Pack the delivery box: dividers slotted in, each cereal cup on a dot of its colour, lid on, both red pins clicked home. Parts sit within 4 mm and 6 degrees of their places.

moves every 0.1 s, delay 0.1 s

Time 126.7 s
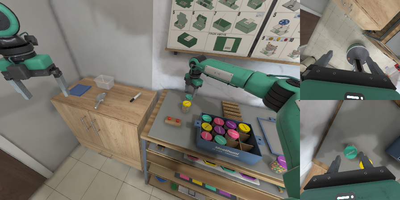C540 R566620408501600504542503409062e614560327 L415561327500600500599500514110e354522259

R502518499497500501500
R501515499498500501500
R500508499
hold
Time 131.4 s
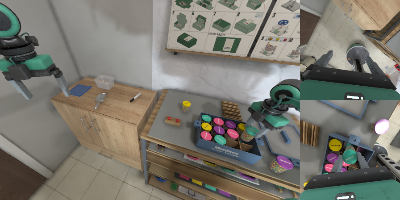C540 R614615330500600500519500402046e663560250 L415561328500600500599500515110e354522259

R500520499e500501502
R500512498e500500502
R500508498e500500501
R500505499e500500502
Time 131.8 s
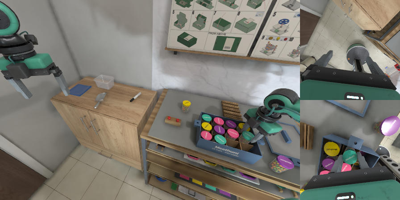C540 R615621330500600500518500402046e663560250 L415560328500600500599500514110e354522259

R500504499e500500503
R500504499e500500503
R500503499e500500503
R500501499e500500503
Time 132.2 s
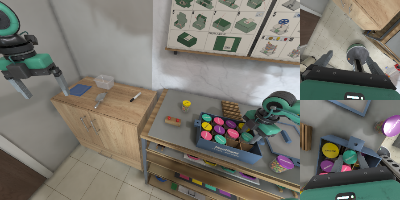C540 R615624330500600500518500402046e662560250 L415560328500600500599500514110e354522259

R499500499500500500510e500500502
R499499499500500500506e500500502
Re500501502
hold
